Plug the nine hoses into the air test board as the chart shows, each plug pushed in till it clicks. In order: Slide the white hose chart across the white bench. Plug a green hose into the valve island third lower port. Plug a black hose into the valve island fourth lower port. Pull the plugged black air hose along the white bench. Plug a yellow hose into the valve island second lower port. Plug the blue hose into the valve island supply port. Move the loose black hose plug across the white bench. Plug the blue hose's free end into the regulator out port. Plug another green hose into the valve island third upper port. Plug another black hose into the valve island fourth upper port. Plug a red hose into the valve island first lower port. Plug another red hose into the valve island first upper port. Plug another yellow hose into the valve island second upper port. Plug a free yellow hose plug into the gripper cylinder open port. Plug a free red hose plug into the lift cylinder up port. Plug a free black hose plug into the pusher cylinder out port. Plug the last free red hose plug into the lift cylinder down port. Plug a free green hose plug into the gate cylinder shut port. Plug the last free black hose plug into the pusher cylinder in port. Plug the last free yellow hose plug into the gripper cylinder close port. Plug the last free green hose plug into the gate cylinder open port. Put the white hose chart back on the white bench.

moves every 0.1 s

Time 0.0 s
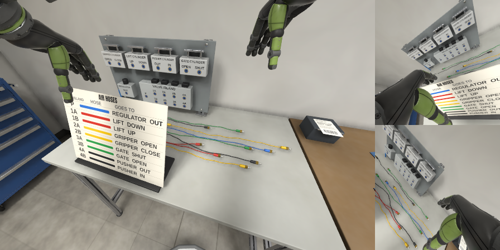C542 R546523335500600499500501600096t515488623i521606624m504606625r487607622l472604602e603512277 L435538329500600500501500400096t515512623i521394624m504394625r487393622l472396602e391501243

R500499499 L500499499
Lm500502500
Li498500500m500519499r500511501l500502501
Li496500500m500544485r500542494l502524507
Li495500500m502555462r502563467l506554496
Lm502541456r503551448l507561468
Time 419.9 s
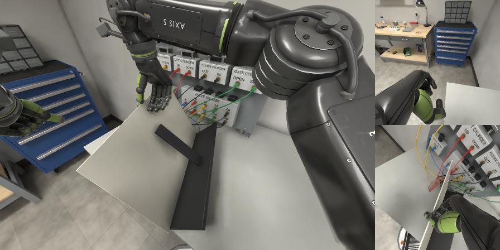C541 R473556331481587455541549577000t546545618i519554624m505545620r488547619l472554610e539514297 L408560321518584551598487487015t517474607i517432608m506457574r490460566l478461560e371536245

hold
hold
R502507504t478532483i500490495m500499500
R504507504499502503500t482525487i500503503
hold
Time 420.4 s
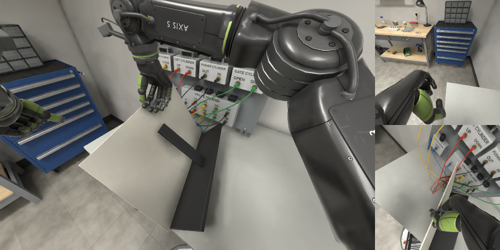C541 R472557331478586455539550577000t539558615i518532612m505545620r488547619l472554610e541514297 L409560321518584551598487487015t517474607i517432608m506457574r490460566l478461560e371536245

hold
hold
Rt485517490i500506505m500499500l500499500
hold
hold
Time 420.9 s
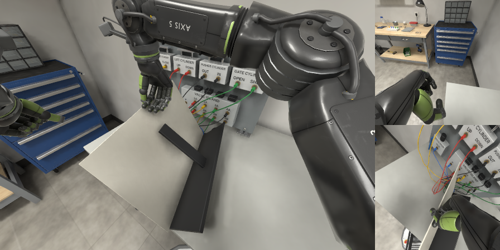C541 R472557332477586454538551577000t537562614i519533613m505543620r488547619l472553610e541515297 L409560321518584551598487487015t517474607i517432608m506457574r490460566l478461560e371536245

Ri500505504m500498500
R504503500
R507502499500502501500
R511500498501502501500e512502503
R514498497502503502500
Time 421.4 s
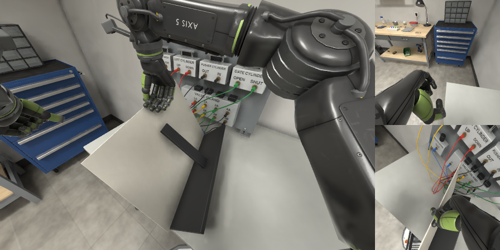C542 R475556331476586455537552577000t537564613i521533613m505542620r488547619l472553610e544514298 L409560321518584551598487487015t517474607i517432608m506457574r490460566l478461560e371536244

R515497497501503502500
R517497496501503502500
R519497495502502503500
R520498495502502503500
R521498495501503503500
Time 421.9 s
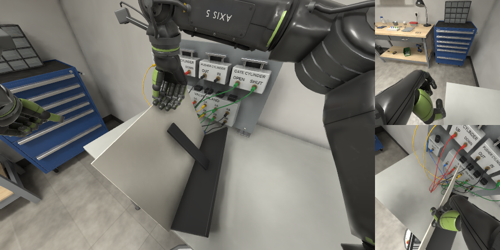C541 R483552328470585457534552579000t537564613i521533613m505542620r488547619l472553610e557512298 L408560321518584551598487487015t517474607i517432608m506457574r490460566l478461560e371536245

R523499494501503503500
R523499494502503503500
R523500494502503503500
R523502494501503504500
R523503494501502504500
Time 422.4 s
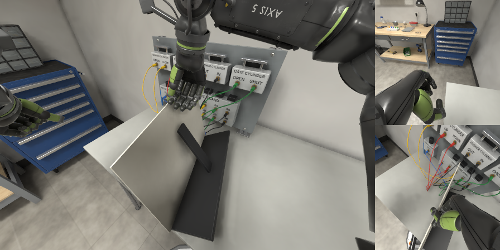C541 R494549324463584460530552580000t537564613i521533613m505542620r488547619l472553610e573512296 L408560321518584551598487487015t517474607i517432608m506457574r490460566l478461560e371536245

R522503494501502503500
R520504495500503502500
R519505496500503502500
R517506496500503502500
R515507497500503502500
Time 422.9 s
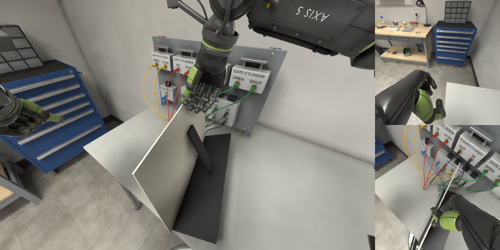C541 R503548320458582462526552581000t537564613i521533613m505542620r488547619l472553610e585514292 L408560321518584551598487487015t517474607i517432608m506457574r490460566l478461560e370536245

R513507497500503501500
R510507498500503501500
R505507500
hold
hold
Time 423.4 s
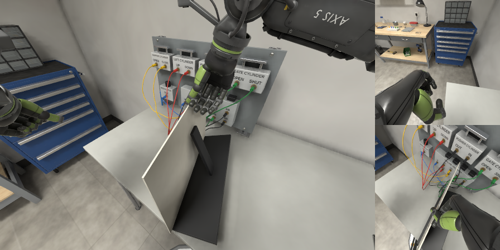C541 R506548319456581462525551582000t537564613i521533613m505542620r488547619l472553610e590516290 L408560321518584551598487487015t517474607i517432608m506457574r490460566l478461560e370537245

hold
hold
hold
hold
hold
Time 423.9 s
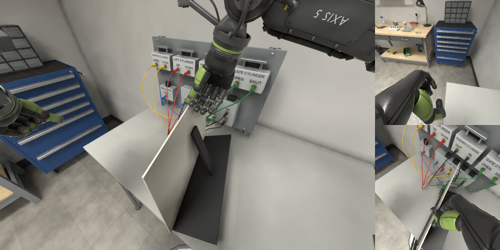C541 R506548319456581462525552582000t537564613i521533613m505542620r488547619l472553610e590516290 L408560321518584551598487487015t517474607i517432608m506457574r490460566l478461560e370537245

hold
hold
R504507501499503500500
R507507500500503501500
R509507499500503502500
R510507498500503503500
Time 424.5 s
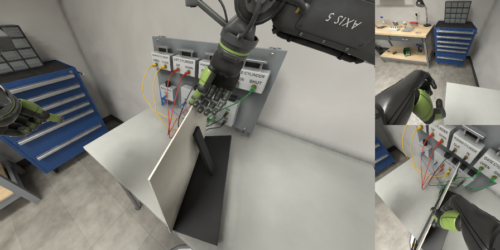C541 R508549318453581463524551582000t537564613i521533613m505542620r488547619l472553610e593517289 L408560321518584551598487487015t517474607i517432608m506457574r490460566l478461560e370537245

R512508498500503504500
R513508498501502504500
R514508497501502504500
R514508497500503504500
R514509497500503505500
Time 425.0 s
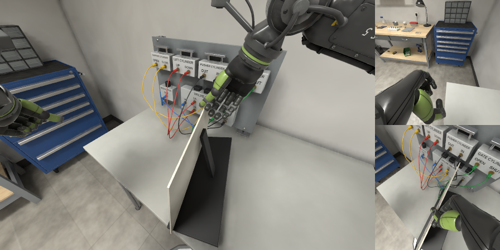C541 R515549316446577466519551584000t537564613i521533613m505542620r488547619l472553610e603522285 L408560321518584551598487487015t517474607i517432608m506457574r490460566l478461560e370537245

R515509497501503505500
R515510497501503505500
R515510497501503506500
R514510497501503506500
R514509498500503505500
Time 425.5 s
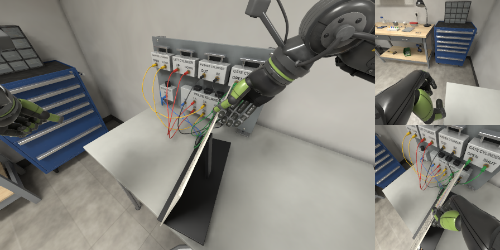C541 R523552312438572469515549586000t533568611i520537616m505542620r488547619l472553610e615530277 L408560321518584551598487487015t517474607i517432608m506457574r490460566l478461560e370537245

R514507499501502505500t487511493i499502502m500500499
R514505499502501506500t488508495i500496498
R515506497501501505500
R516506496501501505500t485510494
R515507496501501504500
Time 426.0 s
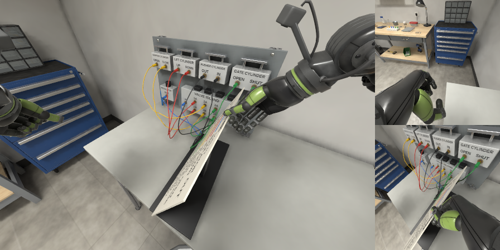C541 R529554310431567473511547588000t536567611i520539618m505542619r488547619l472553610e623537269 L408560321518584551598487487015t517474607i517432608m506457574r490460566l478461560e370537245

R513508498500501504500
R511509500499500503500
R509510501499500502500
R507509502
R505509503
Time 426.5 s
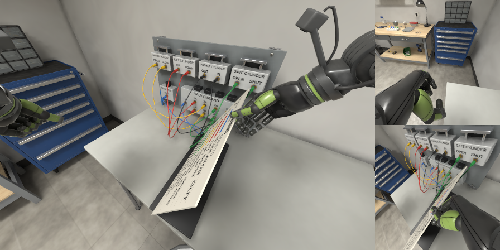C541 R532554309428564475508545589000t536567611i520538618m505542619r488547619l472553610e627541263 L408560321518584551598487487015t517474607i517432608m506457574r490460566l478461560e370537245

hold
hold
R501508505
R500508506
R498508507
R496507507
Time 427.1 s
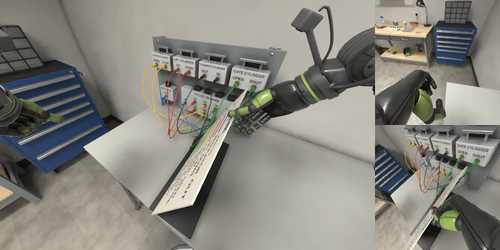C541 R531554310428564475508545589000t536567611i520538618m505542619r488547619l472553610e627541265 L408560321518584551598487487015t517474607i517432608m506457574r490460566l478461560e370536245

R496507507
R496507508e496497507
R496507507e496496506
R496507507e496498507
R496507507e496498507
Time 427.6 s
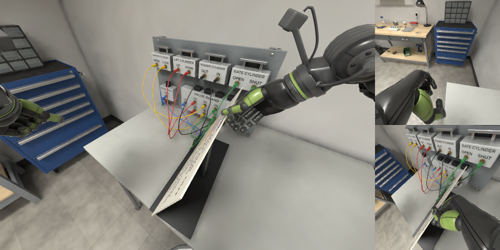C541 R527554312428564474508545589000t536567611i520538618m505542619r488547619l472553610e624538268 L408560321518584551598487487015t517474607i517432608m506457574r490460566l478461560e370536245

R497507507
R497506507
R497505506
R499500505
R501494504
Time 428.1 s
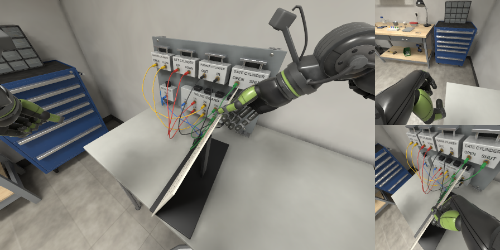C541 R525554313428564474509546588000t536567611i520539618m505542619r488547619l472553610e622537271 L408560321518584551598487487015t517474607i517432608m506457574r490460566l478461560e370536245

R501490504
R500488503t486508496i500498499m500501501
R500492501t486508496i499497499m500500501
Rt486510494i499496498
Rt484512493i498497498m500499499
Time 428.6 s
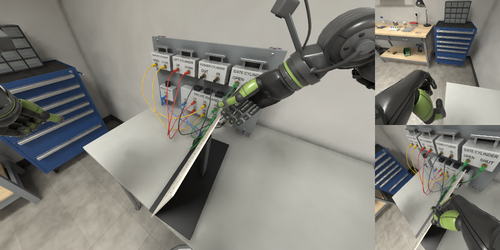C541 R525551314428564473509547588000t536567611i521540619m505542620r488547619l472553610e621535271 L408560321518584551598487487015t517474607i517432608m506457574r490460566l478461560e370537244

Ri498496498m500499499
Ri499495497
R501496499t485510494i498496498 L500496499
R500490499t483503498i499500500m500502501r500501501e500491500 L500490499e500491500
R500482499t483495503i499504503m500504503r500502501e500482500 L501482499e500482500
R501476500t482490507i498508504m499506504r499502501e500478500 L501476500e500477501
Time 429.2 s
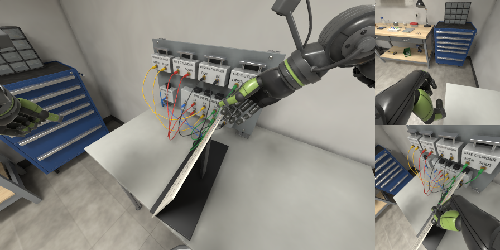C541 R524550314428564473509547588000t535566611i520541620m505543620r488548620l472553610e621535271 L408560321518584551598487487015t517474607i517432608m506457574r490460566l478461560e370536244

R501474500t483482511i499511505m499506504r499503501e499477500 L501474500e501477501
R500477499t484479512i499513504m499506503e499479501 L501476499e500479500
R500479499t485480511i499512503r500502501e500480500 L500478498e500480500
R501479499t486481510e500480500 L500479499e500480500
R501479499t488484508i499510502e500480500 L500480499e500480500
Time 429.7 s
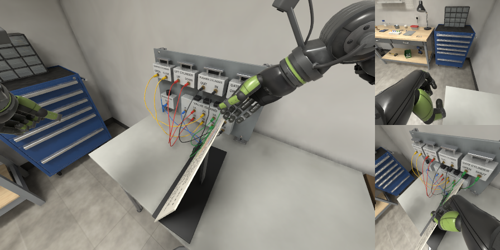C542 R524549314428564473509547588000t529556619i519547622m504550625r488551621l472553610e620534271 L408558321518584551598487487015t517474607i517432608m506457574r490460566l478461560e370536244

R501479499i499508502e500480500 L501479499e500479500
R501480499t490488505i498508503e500480500 L501480499e500480500
R501485499i498508503e501482499 L501485499e499483499
R500493498t491488504e501490499 L500493498e499491499
Rt492488504
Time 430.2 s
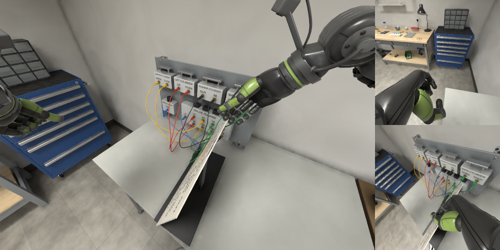C542 R524551314428564473509547588000t528555619i517549622m504551625r488552621l472553610e621535271 L408560321518584551598487487015t517474607i517432608m506457574r490460566l478461560e370536244

Ri498507503
Rt493489504 L501498499
Rt493489504
Rt494491503
Ri498506502 B499505492
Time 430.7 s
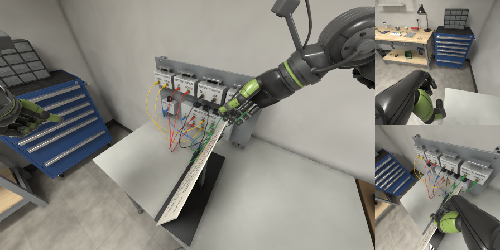C542 R524550314428564473509547588000t527551620i517551623m504551625r488552621l472553610e621535271 L408560321518584551598487487015t517474607i517432608m506457574r490460566l478461560e370536244

B497515477
Rt495493502i498504501 L498499498 B495527460
Rt498502498i498498499m500498499 B493536447
Rt501520490i498490495m501493496r500498499 B492543438
Rt504533480i499479489m501490494r501496498 B492545434
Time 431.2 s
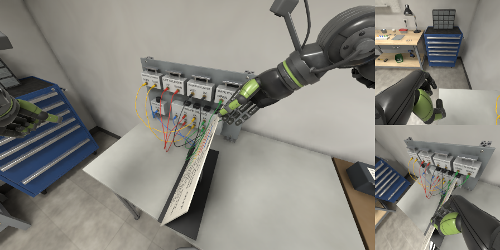C542 R524550314428564473509547588000t523547621i516555625m504550624r488551621l472553610e620535272 L407560321518584551598487487015t517474607i517432608m506457574r490460566l478461560e369537244

Rm501491495 B493544435
Rt500518489i496488494m500497499r500498499 B494539442
Rt493510494i487492496m500503502r500501501 B495532453
Rt491502498i486496498m500506503r499502501 B496521468
Rt495489503i499501501m500507503r499503502 B498510485
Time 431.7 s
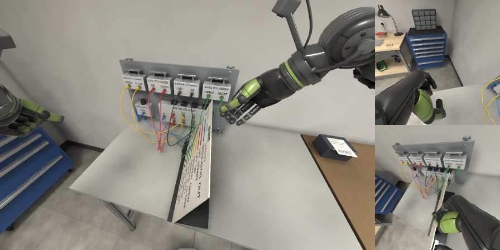C542 R525550314428564473509547588000t526555616i516556624m505544621r488549620l472553610e623535271 L409560321518584551598487487015t517474607i517432608m506457574r490460566l478461560e372536244

Rt495486505i499502502m500506503
hold
Rt496488504i499499501m499502502
Rt496492502i500497500
Rt496495502
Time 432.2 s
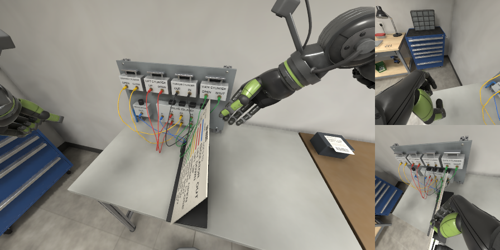C542 R524550314428564473509547588001t520538623i516557627m504550625r487551622l472553610e620535271 L408560321518584551598487487015t517474607i517432608m506457574r490460566l478461560e369536244

hold
Ri501498500m501500500
Rt499501501
Rt499502501
Rt498498500i500502500m500507500r500507500l500505500
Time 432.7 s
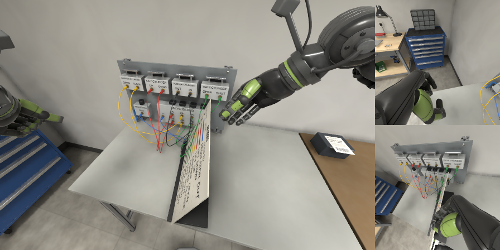C542 R524550314428564473509547588001t517536624i517555627m504550625r487551622l472553610e621535271 L408560321518584551598487487015t517474607i517432608m506457574r490460566l478461560e370536244

R500500500499502499500t499486500i499520501m500520500r500521501l500519500
R499501501498505497500t499484500i499520501m500518501r500517500l500517500
R498503502497510495500m500510500
R497506504495514493500i501508498m500506500r500505499l501507499
R497507505494517491500t500499500i501505499
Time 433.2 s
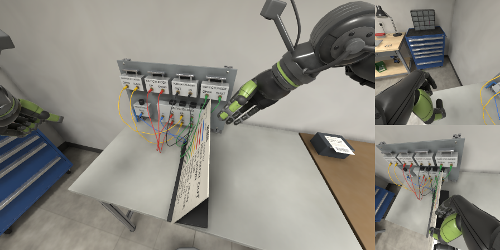C542 R524552316429568480524550583035t516521624i516573627m504569625r487570622l472571609e618531274 L408560321518584551598487487015t517474607i517432608m506457574r490460566l478461560e370536244

R496508506493520489500i501503499
R495508507493521489500i501500499
R496508507493520489500i501499499
R496509507493520489500e472478513
R496509507493521489500i502499500
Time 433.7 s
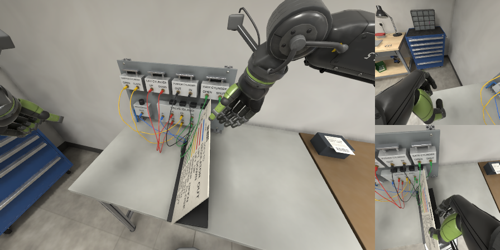C542 R522558321440580495563551559037t516521624i518574626m504572625r487572621l473574609e605520282 L408560321518584551598487487015t517474607i517432608m506457574r490460566l478461560e370536244

R496508507493521489500
R496508507492520489500t499500500
R495509508492520489500i501499500
R495510508493520489500
R496510507493520489500i501499499
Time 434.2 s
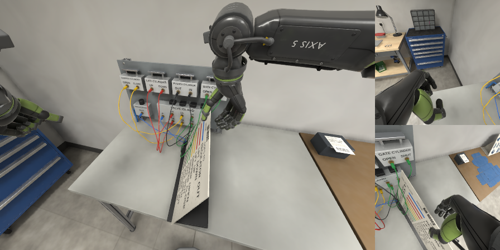C542 R520563326458591503589540522036t515521624i520573626m504572625r487572621l473574609e587513290 L408560321518584551598487487015t517474607i517432608m506457574r490460566l478461560e370536244

R497509507493520490500e465490509
R497507507494517491500e466487504
R497505505496514492500e469489501
R499504503497509495500e480494500
hold
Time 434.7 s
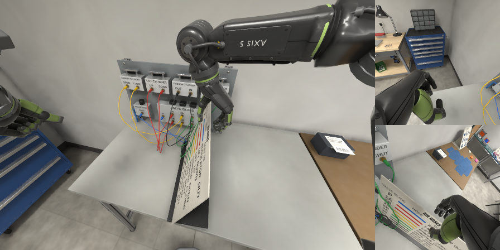C542 R519568330474597502596526491036t515521624i521572625m504572625r487572621l473574609e571508292 L408560321518584551598487487015t517474607i517432608m506457574r490460566l478461560e371536244

R502499499
hold
hold
hold
hold
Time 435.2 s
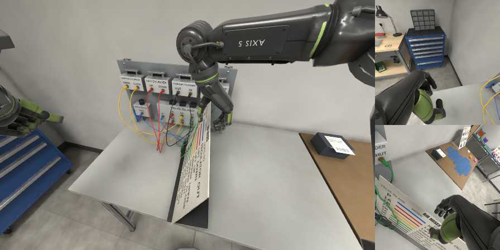C542 R519568330474597502596526491036t515521624i521572625m504572625r487572621l473574609e571508292 L408560321518584551598487487015t517474607i517432608m506457574r490460566l478461560e370536244

R502500499
hold
R502499499
hold
hold
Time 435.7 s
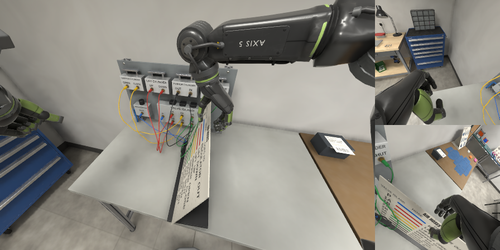C542 R519568330474597502596526491036t515521624i521572625m504572625r487572621l473574609e571508292 L408560321518584551598487487015t517474607i517432608m506457574r490460566l478461560e370536244

R501504499
R500510499
R500515499500501500500
R500517499
R500518499
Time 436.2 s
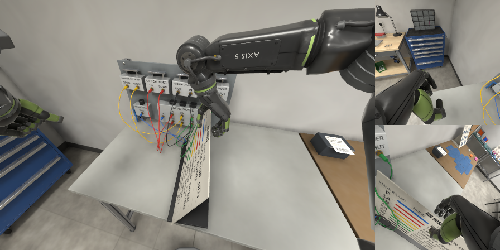C542 R519575330474597502596526490036t515521624i521572625m504572625r487572621l473574609e571510294 L408560321518584551598487487015t517474607i517432608m506457574r490460566l478461560e370536244

R499518499
R499516499
R499514499
R501508499
R501502499
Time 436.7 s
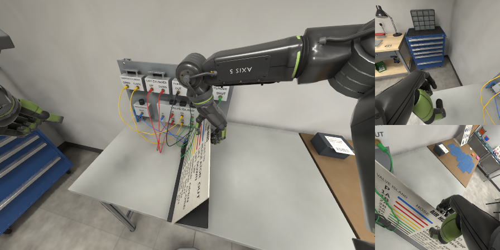C542 R518583330474597502596526490036t515521624i521572625m504572625r487572621l473574609e570514297 L408560321518584551598487487015t517474607i517432608m506457574r490460566l478461560e370536244

hold
hold
Rt502515500i501492501m499491501r500491501
Rt503527496i501483496m499491502
Rt504527495i500483495m500491501r500490501
Rt503521494i499483494m501490499r500492499
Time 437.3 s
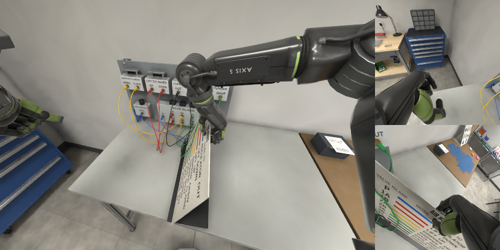C542 R518583330474597502596526490001t518544622i522559623m504563627r487562623l473574609e570514297 L408560321518584551598487487015t517474607i517432608m506457574r490460566l478461560e370536244

Rt502513495i498484492
Rt503520491
Rt504527485m500496498
Rt505533480m500494497
Rt505534478i500485493m500492496
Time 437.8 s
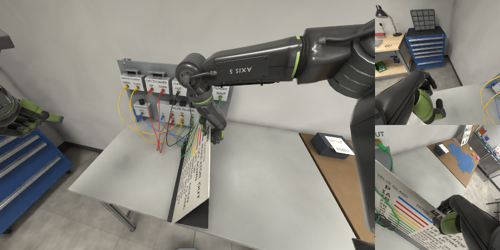C542 R518583330474597502596526490000t518547622i520559623m504559626r487559622l472574609e570514297 L408560321518584551598487487015t517474607i517432608m506457574r490460566l478461560e371536244

Rt505534476m500490495r501498500
R503499498t505535474m500487493r501496500
hold
hold
Rt499508496m502496499r500498498
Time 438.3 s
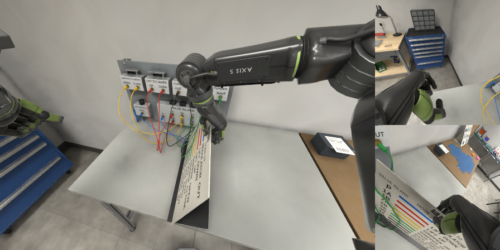C542 R518583330475597502596526491000t518548621i521560623m502559626r487559623l472574609e570514297 L408560321518584551598487487015t517474607i517432608m506457574r490460566l478461560e370536244

Rt499498501i499488497m503493498r500497497
R501499499501501501500t499496502i499484493m503490497r500497497
Rt499496502m502488496r500497497
Rt499500500m501490495r500499500
Rt499507498i499489494m500494496r500501502
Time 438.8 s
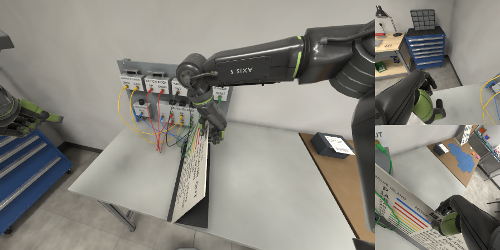C542 R518583330474596503596526490000t517537625i521552620m506551624r487555620l472574609e570514297 L408560321518584551598487487015t517474607i517432608m506457574r490460566l478461560e370536244

Rt500514494i499489494m498499497r500502502
Rt500518493i499489494m498504499
hold
Rt499510497i500488493m500505503
R501498498t500513496i500487493
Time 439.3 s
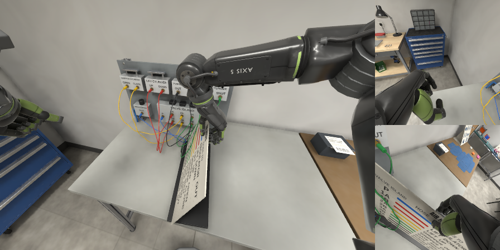C542 R518583330474596503596526490000t516539624i522552620m504556625r488557621l472574609e570514296 L408560321518584551598487487015t517474607i517432608m506457574r490460566l478461560e370536243

R501498498t501518493i499486492m500501502
Rt501522490
Rt501523490
Rt500525489
hold
hold
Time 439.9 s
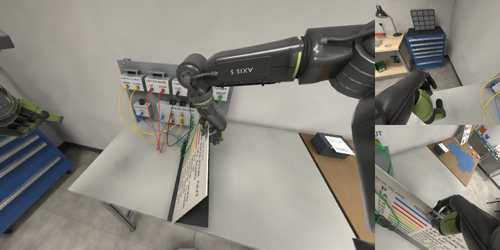C542 R518583330474596503596526490000t519540624i527553620m504556626r488557621l472574609e571514297 L408560321518584551598487487015t517474607i517432608m506457574r490460566l478461560e370536244

Rt497513494i494489495m501492494
Rt498521489i493487492
hold
Rm500491495
Rm500488493
Rm501486491
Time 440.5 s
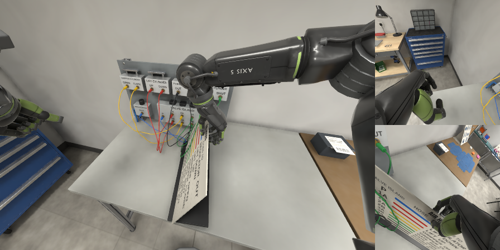C542 R518583330474596503596526490000t519539624i527551619m505551621r488557621l472574609e571514296 L408560321518584551598487487015t517474607i517432608m506457574r490460566l478461560e370536243

Rm501486490
hold
hold
hold
hold
R502496497
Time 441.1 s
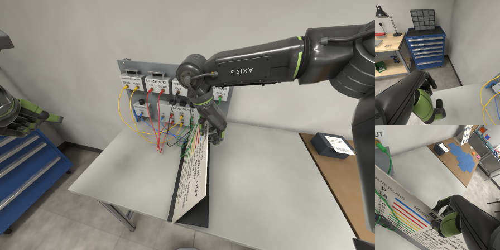C542 R518583330474596503596526490000t518538624i527551619m503549621r487557621l472574609e571514296 L408560321518584551598487487015t517474607i517432608m506457574r490460566l478461560e370536243

R502495497
hold
R502496499
hold
hold
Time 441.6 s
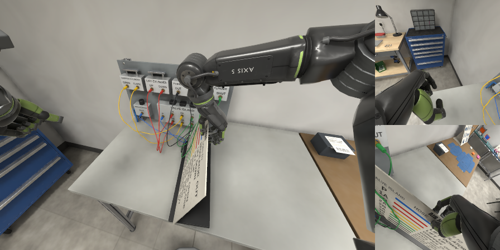C542 R518583330474596503596526490000t518538624i526550619m503549621r487557621l472574609e571514296 L408560321518584551598487487015t517474607i517432608m506457574r490460566l478461560e370536243

R502496499500500501500
R503496499500500503500
R504495498500500506500
R504494498501499509500
R505492499501499510500
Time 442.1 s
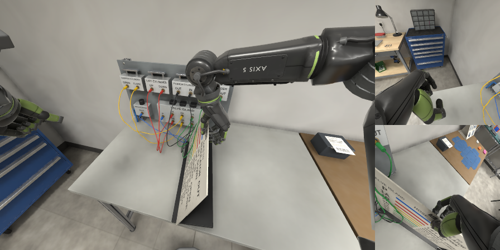C542 R518582329464593504593536491000t518538624i526550619m503549620r487557621l472574609e576514295 L408560321518584551598487487015t517474607i517432608m506457574r490460566l478461560e370536243

R505491499501500511500
R505490497501500510500
R505486496500499507500m502498499e514498493
R505484494500498504500i493489493m502497499e509495493
R505485493i493488492m502495498e507495493
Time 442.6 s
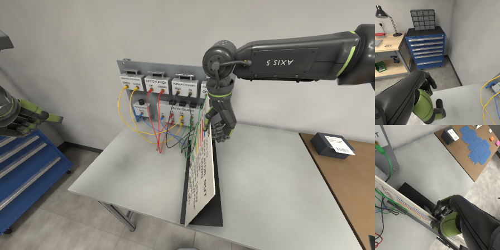C542 R520577328453588503588548493000t518538624i527550619m505551621r488557621l472574609e585515292 L408560321518584551598487487015t517474607i517432608m506457574r490460566l478461560e370537243

R506488491500498501500m501493496
R508490490500496501500m500490494
R511491489501495501500m499487492
R512493488501495501500
R511494489500496501500
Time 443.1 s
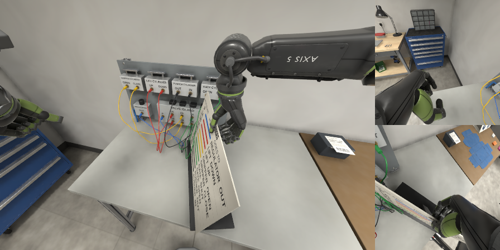C542 R524574323452588500588548499000t516538624i525549618m506551622r488557621l472574609e590514288 L408560321518584551598487487015t517474607i517432608m506457574r490460566l478461560e370536243

R509495491500496500500
R505496494
hold
hold
hold
